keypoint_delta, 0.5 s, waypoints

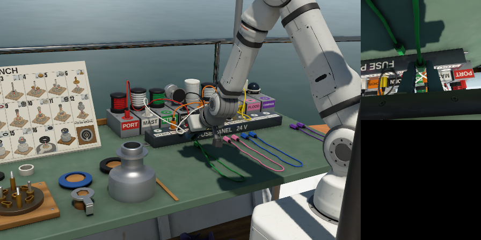R 55 519 1308, -36 68 64, -89 -3 -46, 16. Camera 1429, 1 34 94, 100 -3 0

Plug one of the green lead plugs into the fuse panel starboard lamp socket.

R496407481482514477511496511
